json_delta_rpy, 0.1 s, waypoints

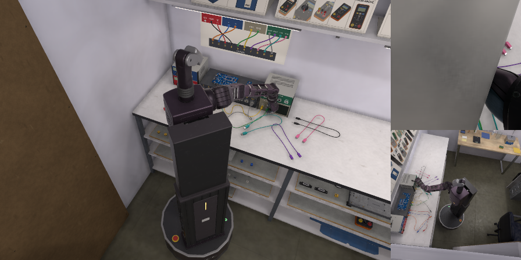R 293 -625 848, 48 21 -85, -64 -58 -50, 7, tips 11 28 105, 17 47 106, 3 48 106, -10 42 103, -23 41 92. Base. Camera -750 227 2125, 62 -20 -76, -34 -94 -3

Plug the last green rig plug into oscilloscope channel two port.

{"arm": {"position": {"x": 7.3, "y": -9.1, "z": 2.0}, "rotation": {"roll": 0.0, "pitch": 0.0, "yaw": -0.2}, "grip": 0.00, "thumb": {"thumb_x": 6.8, "thumb_y": 37.5, "thumb_z": -20.8}, "index": {"index_x": -0.9, "index_y": -22.2, "index_z": -11.1}, "middle": {"middle_x": 1.4, "middle_y": -11.1, "middle_z": -6.1}, "ring": {"ring_x": 0.7, "ring_y": -4.1, "ring_z": -1.6}, "little": {"little_x": 0.0, "little_y": -1.0, "little_z": 0.0}}, "base": {"forward": -0.1, "left": -0.4, "turn_left": 0.0}}
